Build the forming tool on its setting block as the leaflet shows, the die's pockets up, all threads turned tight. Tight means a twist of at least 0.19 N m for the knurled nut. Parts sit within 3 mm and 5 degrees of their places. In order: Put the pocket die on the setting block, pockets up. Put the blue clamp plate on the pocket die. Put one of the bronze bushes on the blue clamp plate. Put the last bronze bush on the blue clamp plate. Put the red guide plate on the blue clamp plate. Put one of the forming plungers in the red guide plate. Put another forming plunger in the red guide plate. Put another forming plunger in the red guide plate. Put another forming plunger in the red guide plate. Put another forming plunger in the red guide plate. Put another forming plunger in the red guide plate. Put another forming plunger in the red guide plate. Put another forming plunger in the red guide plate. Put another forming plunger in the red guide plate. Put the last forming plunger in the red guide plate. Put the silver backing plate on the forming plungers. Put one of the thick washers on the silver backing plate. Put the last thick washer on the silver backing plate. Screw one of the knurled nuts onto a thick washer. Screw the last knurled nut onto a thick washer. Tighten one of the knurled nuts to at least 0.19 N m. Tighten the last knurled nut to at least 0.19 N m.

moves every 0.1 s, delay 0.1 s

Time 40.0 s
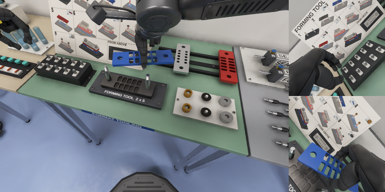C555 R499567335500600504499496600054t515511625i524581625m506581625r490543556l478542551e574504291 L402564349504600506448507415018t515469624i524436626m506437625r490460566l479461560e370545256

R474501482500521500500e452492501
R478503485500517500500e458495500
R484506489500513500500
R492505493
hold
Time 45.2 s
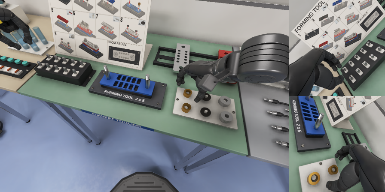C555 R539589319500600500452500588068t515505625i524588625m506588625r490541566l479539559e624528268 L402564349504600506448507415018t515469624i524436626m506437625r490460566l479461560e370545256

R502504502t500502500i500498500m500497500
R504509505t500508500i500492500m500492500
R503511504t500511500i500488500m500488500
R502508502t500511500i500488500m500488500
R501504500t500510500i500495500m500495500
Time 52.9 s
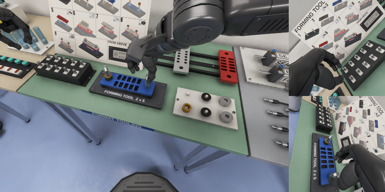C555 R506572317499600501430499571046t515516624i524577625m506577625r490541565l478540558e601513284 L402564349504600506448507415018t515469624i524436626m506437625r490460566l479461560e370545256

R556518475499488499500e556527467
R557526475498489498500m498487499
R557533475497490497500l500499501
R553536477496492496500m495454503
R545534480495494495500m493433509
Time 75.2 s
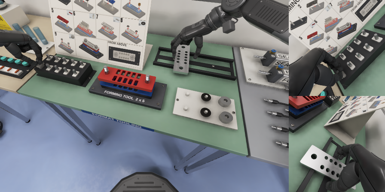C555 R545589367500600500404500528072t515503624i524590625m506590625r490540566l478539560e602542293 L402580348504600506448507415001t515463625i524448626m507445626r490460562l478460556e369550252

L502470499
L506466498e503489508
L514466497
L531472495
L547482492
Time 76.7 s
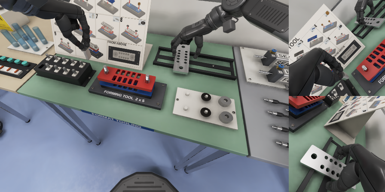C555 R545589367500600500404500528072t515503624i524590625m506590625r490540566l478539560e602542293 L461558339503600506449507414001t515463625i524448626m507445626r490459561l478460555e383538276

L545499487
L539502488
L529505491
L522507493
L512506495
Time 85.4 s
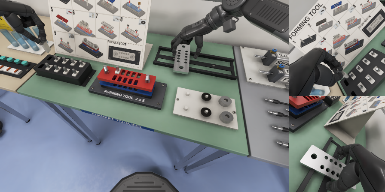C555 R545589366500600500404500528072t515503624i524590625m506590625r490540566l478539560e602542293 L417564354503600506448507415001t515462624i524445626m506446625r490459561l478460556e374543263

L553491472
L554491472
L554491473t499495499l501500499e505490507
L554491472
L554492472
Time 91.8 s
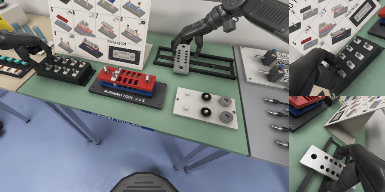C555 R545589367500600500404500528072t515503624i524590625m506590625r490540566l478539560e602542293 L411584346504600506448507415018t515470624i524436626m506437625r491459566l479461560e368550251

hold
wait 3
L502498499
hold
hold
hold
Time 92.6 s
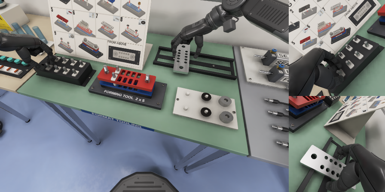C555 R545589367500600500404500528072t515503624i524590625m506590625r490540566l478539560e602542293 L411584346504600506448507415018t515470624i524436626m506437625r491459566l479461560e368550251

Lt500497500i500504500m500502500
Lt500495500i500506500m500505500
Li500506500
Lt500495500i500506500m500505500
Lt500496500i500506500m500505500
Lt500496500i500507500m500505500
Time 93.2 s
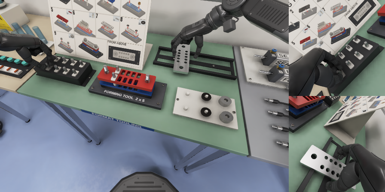C555 R545589367500600500404500528072t515503624i524590625m506590625r490540566l478539560e602542293 L411584346504600506448507415006t515464624i524444626m506442625r491459566l479461560e368550251

Lt500495500m500505500
Lt500497499i499503499m500501499
L501498499t501495498i499502498m500501498r500500498l500500498
L501496499i499501499r500500497
L501493499i500498500l501500497
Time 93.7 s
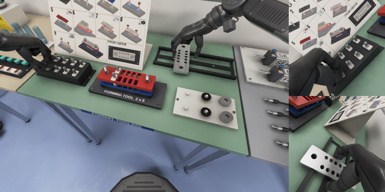C555 R545589367500600500404500528072t515503624i524590625m506590625r490540566l478539560e602542293 L411584346504600506448507415000t515463624i523451625m506444625r491459565l478461559e368550251

L501485499i500496500r499500497
L501479499
L501472499t500497499i501496500r500499498l500499498e502491505
L502470499
L507466498
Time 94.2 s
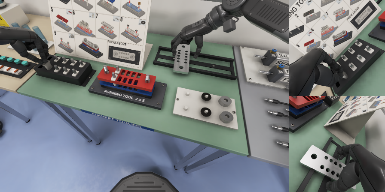C555 R545589367500600500404500528072t515503624i524590625m506590625r490540566l478539560e602542293 L411576346504600506448507415000t515462624i523451625m506443625r490459561l479460556e369547252

L517466497
L534471495
L551480493
L561487491
L564488491e514488526
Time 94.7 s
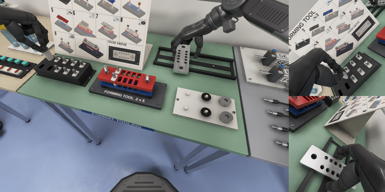C555 R545589367500600500404500528072t515503624i524590625m506590625r490540566l478539560e602542293 L425564344504600506448507415000t515462624i523451625m506443625r490459561l479460555e372543260

L563489491e516486527
L562490491t499496499i501496500e520485530
L563490490e523486532
L563491490e526486533
L561493488e526485530
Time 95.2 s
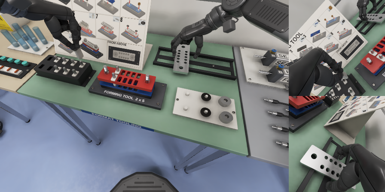C555 R545589367500600500404500528072t515503624i524590625m506590625r490540566l478539560e602542293 L454559340504600506448507415000t515462624i523451625m507443625r490459561l479460555e381537274

L557496487
L550500486
L542504487
L533506489
L525506491
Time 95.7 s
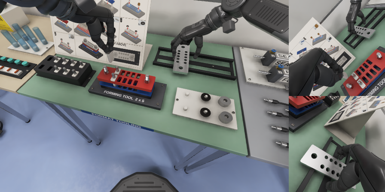C555 R545589367500600500404500528072t515503624i524590625m506590625r490540566l478539560e602542293 L479559334504600506448507415000t515462624i523451625m507443625r490459561l479460555e393532285

L515504494
hold
hold
hold
hold
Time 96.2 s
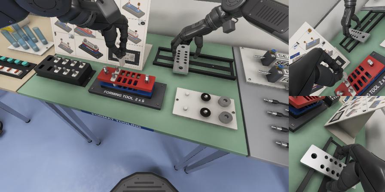C555 R545589367500600500404500528072t515503624i524590625m506590625r490540566l478539560e602542293 L484561333504600506448507415000t515462624i523451625m507443625r490459561l479460555e395532287

hold
L499499500
L498500500
hold
hold
hold
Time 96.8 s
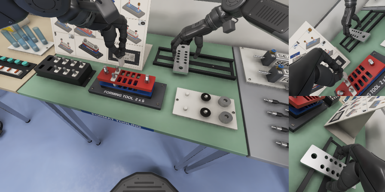C555 R545589367500600500404500528072t515503624i524590625m506590625r490540566l478539560e602542293 L484561333504600506448507415000t515462624i523451625m507443625r490459561l479460555e395532287

L500503496500495501500
L501508495500489501500
L501515495500486501500
L501518497500488501500e507499505
L500517498500492501500
L500513499
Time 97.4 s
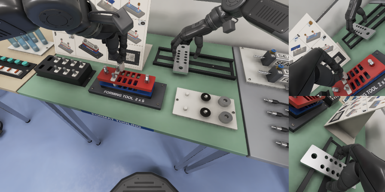C555 R545589367500600500404500528072t515503624i524590625m506590625r490540566l478539560e602542293 L484567332501600506463506407000t515462624i523451625m507443625r490459561l479460555e397532288

L499512499
L500514499
L499516499
L500515499
L500511499
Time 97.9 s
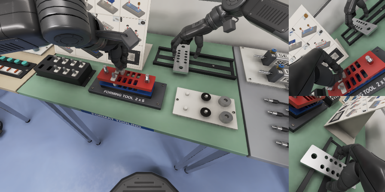C555 R545589367500600500404500528072t515503624i524590625m506590625r490540566l478539560e602542293 L484574332501600506465506407000t515462624i523451625m507443625r490459561l479460555e397535289

L500507499
L500503499
hold
hold
L500499499t499498500i501497501m500502500
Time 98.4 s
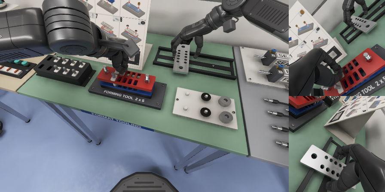C555 R545589367500600500404500528072t515503624i524590625m506590625r490540566l478539560e602542293 L484577332501600506464506407001t515462624i523451625m507442626r490459561l479460555e397536289

Lt501500500i500499500m500501500
L500498498t500501500m500499500
L500497498t500502499i500498500m500498499
L500489499t500502499i500495501m500497499
L497480500t500503500i500496501m500497500
L487475503500501500500t500506500i501488501m500493500r500500502l500500502
L473477506500502500500t500504501i501485502m500495501r500501503e482494483
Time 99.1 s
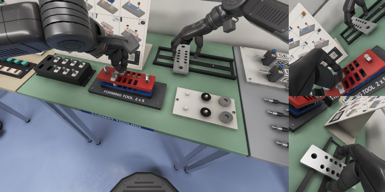C555 R545589367500600500404500528072t515503624i524590625m506590625r490540566l478539560e602542293 L483572332501600506464506407005t515466624i522452625m507439625r490459561l479460555e396534288

L458486511500503500500i501487501m500499500e471503475
L449494514500504499500i501492499r500501503l500500502e467509470
L444502516500504499500e467514468
L443504518500504499500
L445506519500504500500l500500501
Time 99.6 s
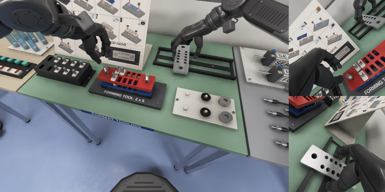C555 R545589367500600500404500528072t515503624i524590625m506590625r490540566l478539560e602542293 L462569338502600506459506409018t515469625i524437625m507437625r491460565l478460558e381538274

L447507519500504500500l501501501
L447508520501504500500
L447508520501504500500
L446508521501504500500r499500501
L448508520500504500500
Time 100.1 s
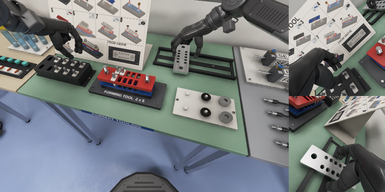C555 R545589367500600500404500528072t515503624i524590625m506590625r490540566l478539560e602542293 L437573348503600506453507412018t515469625i524436625m507437625r491460565l479461559e374544265

L451508519500504500500e496504493
L456508517500503500500
L467512512501502500500
L477518508
L488520504500501501500
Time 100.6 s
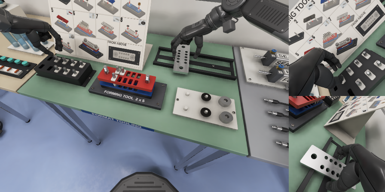C555 R545589367500600500404500528072t515503624i524590625m506590625r490540566l478539560e602542293 L416578356504600506449507414018t515469625i524436625m507437625r490460566l479461559e373547262

L496517501
L500510499
hold
L501499499
hold
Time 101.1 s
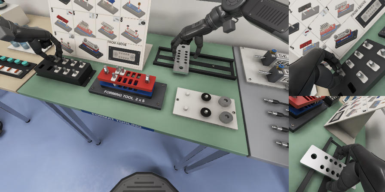C555 R545589367500600500404500528072t515503624i524590625m506590625r490540566l478539560e602542293 L414584357504600506448507415018t515469625i524436625m507437625r490460566l479461559e373549262

hold
hold
hold
L502498499
hold
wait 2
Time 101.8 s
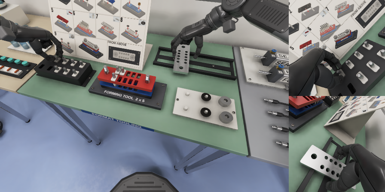C555 R545589367500600500404500528072t515503624i524590625m506590625r490540566l478539560e602542293 L414584357504600506448507415018t515469625i524436625m507437625r490460566l479461559e373548262

Lt500496499i500501500m500503500
Lt500494499i500504500m500505500
Lm500505500
Lt500496500i500504500m500505500
Lt500497500i500504500m500505500
Lt500497500i500504500m500505500
Lt500501500i500504500m500506500
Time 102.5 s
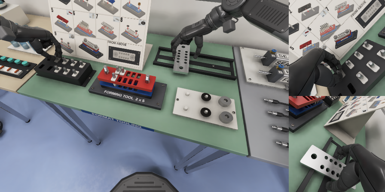C555 R545589367500600500404500528072t515503624i524590625m506590625r490540566l478539560e602542293 L414584357504600506448507415005t515463624i524442625m507444626r490460566l479461559e373548262

Li500504500m500500499
Lt501497499i499500500m500501499
Lt501494499i499500500m499501499r500499498l500500498
Lr500500497
L501496499i500501499l500500497
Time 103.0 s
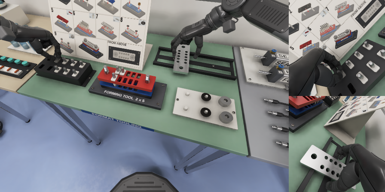C555 R545589367500600500404500528072t515503624i524590625m506590625r490540566l478539560e602542293 L414584357504600506448507415003t515462624i523443626m506446625r490460565l479461558e373548262

L501493499t500496499i500503499r500500497
L501486499l500499498
L501479499i499504499r500499498
L501472499
L502469498
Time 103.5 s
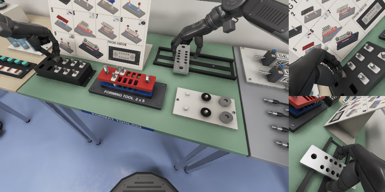C555 R545589367500600500404500528072t515503624i524590625m506590625r490540566l478539560e602542293 L414579357504600506448507415001t515461624i524443626m506447625r490460562l478460555e373547263

L507466495
L515466491e503486503
L531471483
L545479475
L554487469
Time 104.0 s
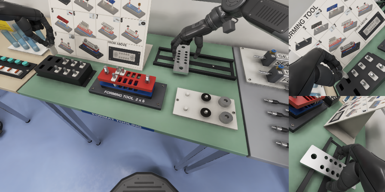C555 R545589367500600500404500528072t515503624i524590625m506590625r490540566l478539560e602542293 L422565353504600506448507415001t514462624i524443626m506447625r490459561l478460555e374542264

L556489468
L556489468
L556490469e508487511
L556490469
L556491471
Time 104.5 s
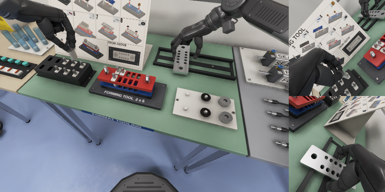C555 R545589367500600500404500528072t515503624i524590625m506590625r490540566l478539560e602542293 L448560339503600506448507415001t514462624i524443626m506447625r490459561l478460555e377537268

L556493474
L556496477
L549500482
L543503485e521490522
L534506489500500499500e518492517
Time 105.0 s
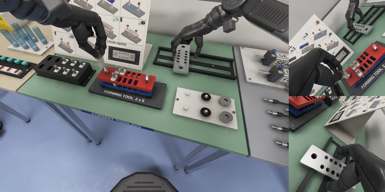C555 R545589367500600500404500528072t515503624i524590625m506590625r490540566l478539560e602542293 L473558328503600506448507415001t514462624i524443626m506447625r490459561l478460555e387531279

L526507491
L514505495
hold
hold
hold
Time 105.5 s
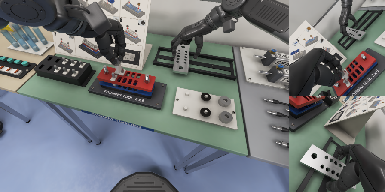C555 R545589367500600500404500528072t515503624i524590625m506590625r490540566l478539560e602542293 L482561325504600506448507415001t514462624i524443626m506447625r490459561l478460555e391530283

L500498499
hold
L499501498
L497506497500498499500
L496512497501496499500
L497517498501495499500
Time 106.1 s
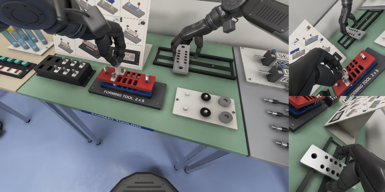C555 R545589367500600500404500528072t515503624i524590625m506590625r490540566l478539560e602542293 L481563325505600506450508413001t514462624i524443626m506447625r490459561l478460555e390531282

L499517499500496499500
L500514499
L500512499
L500513498
L500516499t499496499m501501500r500499499
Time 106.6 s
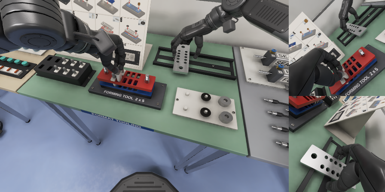C555 R545589367500600500404500528072t515503624i524590625m506590625r490540566l478539560e602542293 L481571325505600506454508412001t514462624i524443626m506447625r490459561l478460555e390534283

L500516499
L500513499
L500509498e500502500
L500505499
hold
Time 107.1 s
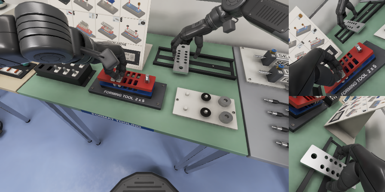C555 R545589367500600500404500528072t515503624i524590625m506590625r490540566l478539560e602542293 L481577325505600506454508412001t513461624i523443626m507447625r490458561l478460555e389537283

Lt502496499
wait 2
L500499499t501498499i500502499
L500498499t499500500i500501500
Lt500501500i500499500m500499500
L500497499t500502500i500498500m500498500
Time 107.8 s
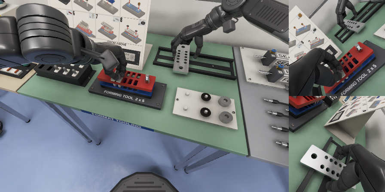C555 R545589367500600500404500528072t515503624i524590625m506590625r490540566l478539560e602542293 L481577325505600506454508412002t512462624i524443626m507447625r490458561l478460555e389537283

L500489499t500502500i500497500m500497500
L498480499t500503500i500497500m500496500
L488475502t501506500i500494500m500491500r500500502l500500502
L474478506500501501500t502505500i500496500r500501503
L459486511t502504500i500498500r500502503
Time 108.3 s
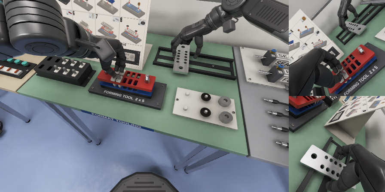C555 R545589367500600500404500528072t515503624i524590625m506590625r490540566l478539560e602542293 L478570325505600506453508412013t513467624i524438626m507440625r490459562l478460556e387535280

L449495514500502500500r500501503l500500502
L444503516t501501500e471515465
L443506516500502500500r500500502e475514466
L444508516e479512468
L445509516500501501500r500500501l501501501
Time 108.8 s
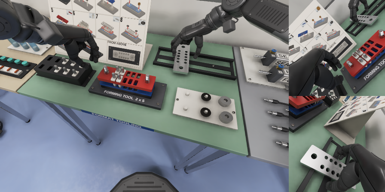C555 R545589367500600500404500528072t515503624i524590625m506590625r490540566l478539560e602542293 L454569333505600506451508413018t515470624i524437626m507437625r490460565l478460559e374540264

L445510516500501501500
L445511515500502501500
L450510514
L455510513501501501500
L466514510
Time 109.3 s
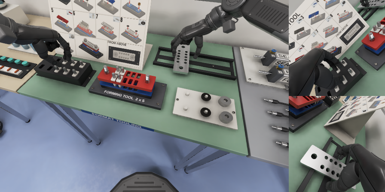C555 R545589367500600500404500528072t515503624i524590625m506590625r490540566l478539560e602542293 L429575340505600506449507414018t515470624i524437626m507437625r490460566l479461559e369546254

L476519506500501501500
L489520503
L496518501
L501511499
hold
